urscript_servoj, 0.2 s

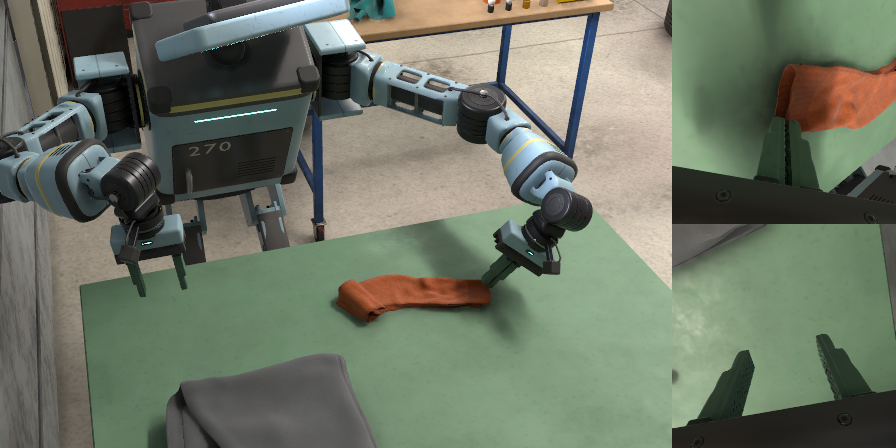R joints 129 39 -82 86 99 -98 -123, 574 -216 174, 2 11 -99, -15 -98 -11, 58. L joints 117 49 -97 49 128 -94 -22, 575 402 30, -20 -55 -81, -28 -76 59, 2. Torso joints 350. Base. Camera 1702 -267 1091, -77 24 -59, 30 95 0
servoj([2.2596, 0.6827, -1.4352, 1.4977, 1.7276, -1.7138, -2.1458]) # right
rq_move(120) # right
servoj([2.0494, 0.8629, -1.6890, 0.8604, 2.2351, -1.6465, -0.3852]) # left
rq_move(251) # left
set_torso([0.350])
set_base([0.000, 0.000, 0.0000])

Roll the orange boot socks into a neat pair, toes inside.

servoj([2.0448, 0.8725, -1.6881, 0.8731, 2.2338, -1.6404, -0.3849]) # left
rq_move(248) # left
